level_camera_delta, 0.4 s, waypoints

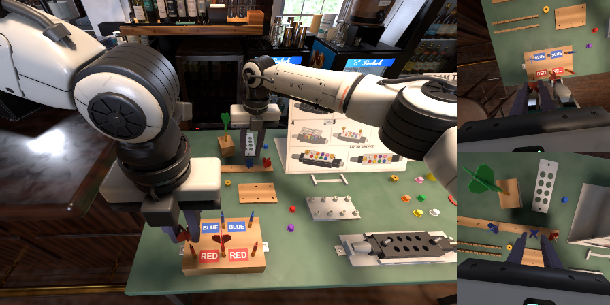R 70 421 436, 0 100 0, 100 0 3, 36. L -75 327 137, 0 100 0, 100 0 3, 24. Base. Camera 1351, 0 69 72, 100 0 0

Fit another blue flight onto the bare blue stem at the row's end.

R500525500500499500500 L501522499500500500476 B500500500
